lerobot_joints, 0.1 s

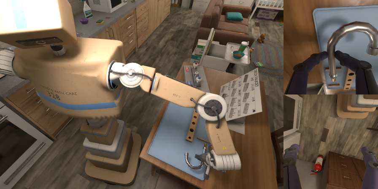R joints 150 49 -128 127 -78 35 69, 296 -337 1163, 0 0 -100, 0 100 0, 126, tips 0 -74 146, 0 74 147. L joints 60 82 -106 66 -59 7 152, 129 673 841, -25 5 -97, -26 -97 2, 11, tips 0 15 145, 0 -13 146. Torso joints 593. Base. Camera 401 395 1663, -64 -14 -76, -19 98 -2
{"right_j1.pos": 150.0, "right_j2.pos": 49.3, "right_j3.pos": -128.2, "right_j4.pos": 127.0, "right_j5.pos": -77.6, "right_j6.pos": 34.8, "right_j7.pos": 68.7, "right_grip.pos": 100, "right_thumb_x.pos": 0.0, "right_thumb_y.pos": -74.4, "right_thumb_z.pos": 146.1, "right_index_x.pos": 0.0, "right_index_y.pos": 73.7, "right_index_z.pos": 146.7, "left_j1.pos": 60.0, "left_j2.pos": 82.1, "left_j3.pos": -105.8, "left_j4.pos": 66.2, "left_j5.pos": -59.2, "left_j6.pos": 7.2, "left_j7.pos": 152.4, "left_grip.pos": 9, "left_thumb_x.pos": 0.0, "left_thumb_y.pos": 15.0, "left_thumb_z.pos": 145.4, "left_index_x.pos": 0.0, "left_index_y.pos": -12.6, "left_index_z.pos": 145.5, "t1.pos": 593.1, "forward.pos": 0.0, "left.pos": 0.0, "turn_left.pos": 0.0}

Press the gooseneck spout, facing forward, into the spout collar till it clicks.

{"right_j1.pos": 150.0, "right_j2.pos": 49.3, "right_j3.pos": -128.3, "right_j4.pos": 127.0, "right_j5.pos": -77.6, "right_j6.pos": 34.7, "right_j7.pos": 68.7, "right_grip.pos": 100, "right_thumb_x.pos": 0.0, "right_thumb_y.pos": -74.4, "right_thumb_z.pos": 146.1, "right_index_x.pos": 0.0, "right_index_y.pos": 73.6, "right_index_z.pos": 146.8, "left_j1.pos": 66.3, "left_j2.pos": 87.4, "left_j3.pos": -101.5, "left_j4.pos": 71.1, "left_j5.pos": -69.5, "left_j6.pos": 3.6, "left_j7.pos": 150.0, "left_grip.pos": 0, "left_thumb_x.pos": 0.0, "left_thumb_y.pos": -3.3, "left_thumb_z.pos": 136.9, "left_index_x.pos": 0.0, "left_index_y.pos": 13.9, "left_index_z.pos": 132.0, "t1.pos": 593.1, "forward.pos": 0.1, "left.pos": -0.1, "turn_left.pos": 0.0}
